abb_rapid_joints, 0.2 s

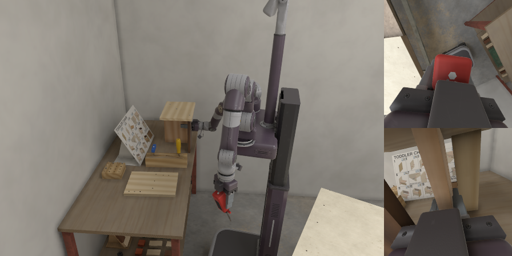R joints 49 109 26 14 -62 -75 27, 549 -460 909, 99 17 0, 17 -99 0, 22. L joints 84 12 41 111 1 15 -35, 90 477 1055, 0 1 -100, 77 -64 0, 46. Torso joints 887. Base. Camera -32 1473 1908, 23 -86 -45, -97 -25 0
T_ROB_R: MoveAbsJ [49.0,108.9,26.1,13.7,-62.2,-74.5,27.4], vmax, fine, tool0;
T_ROB_R: g_MoveTo 22.2;
T_ROB_L: MoveAbsJ [84.4,12.4,41.4,110.8,0.8,15.0,-34.7], vmax, fine, tool0;
T_ROB_L: g_MoveTo 45.8;
Set_torso [886.6];
Set_base [0.0,0.0,0.0];

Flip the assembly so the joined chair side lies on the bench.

T_ROB_R: MoveAbsJ [49.1,109.6,24.7,13.5,-62.7,-73.8,27.9], vmax, fine, tool0;
T_ROB_R: g_MoveTo 0.0;
T_ROB_L: MoveAbsJ [84.5,12.2,41.4,110.9,1.0,15.0,-35.0], vmax, fine, tool0;
T_ROB_L: g_MoveTo 35.8;
Set_base [0.7,5.8,-0.3];
